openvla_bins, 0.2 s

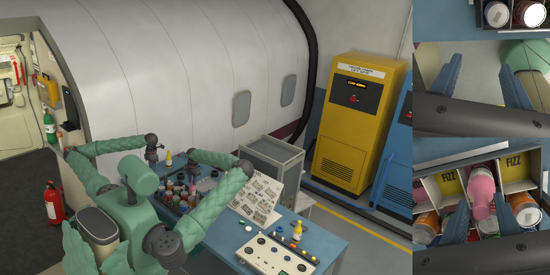R -91 294 2275, -3 89 45, 71 34 -62, 33. L -347 200 2227, -3 89 46, 50 41 -76, 50. Base. Camera 1447, 3 -89 -46

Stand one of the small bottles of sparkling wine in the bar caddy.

131 112 119 128 128 128 76 128 128 128 128 128 128 117 128 128 128
